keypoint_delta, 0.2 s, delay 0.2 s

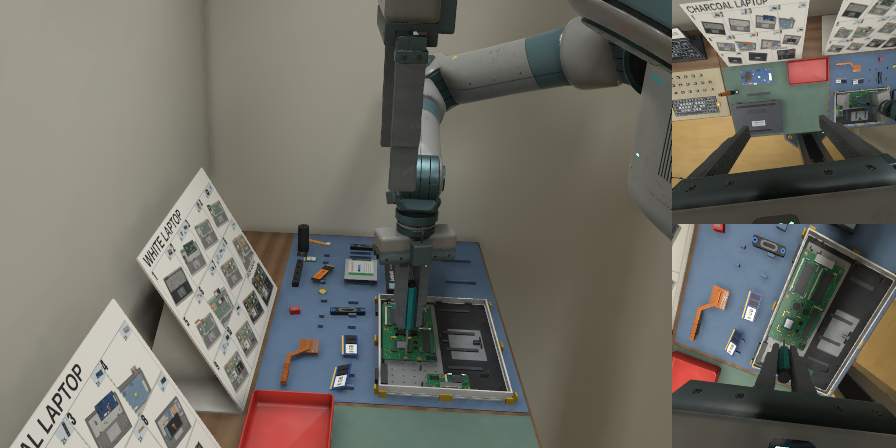R 145 642 1114, 0 100 0, 98 0 21, 19. L 68 223 714, 0 100 0, 0 0 100, 128. Base. Camera 736, 1 39 92, 100 -3 0

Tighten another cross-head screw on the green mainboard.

R500504502527500523474500473 L500500500 B500500500
